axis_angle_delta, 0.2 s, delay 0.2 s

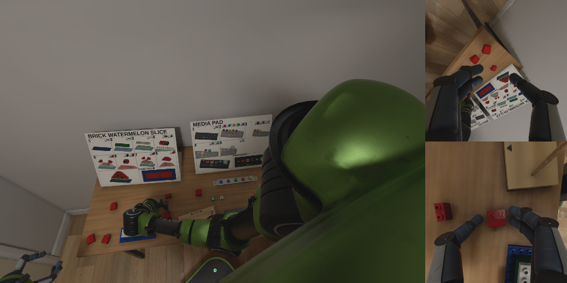R 442 -82 882, -20 -34 -92, -90 43 3, 45, tips 0 -32 146, 12 30 147, -12 30 147. L 524 310 1045, 49 -42 -77, 87 19 45, 45, tips 0 32 145, 12 -30 147, -12 -31 147. Base. Camera 88 -50 1815, 45 -42 -79, -68 -74 0

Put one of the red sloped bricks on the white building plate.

right position: 0.0 0.0 -0.4; rotation: 0.68 -0.73 -0.03 0.1; gripper: 4.5; thumb: 0.0 0.0 0.0; index: 0.0 0.0 0.0; middle: 0.0 0.0 0.0
left position: 0.0 0.0 0.0; thumb: 0.0 0.1 0.0; index: 0.0 0.0 0.0; middle: 0.0 0.0 0.0
base: 0.0 0.0 0.0
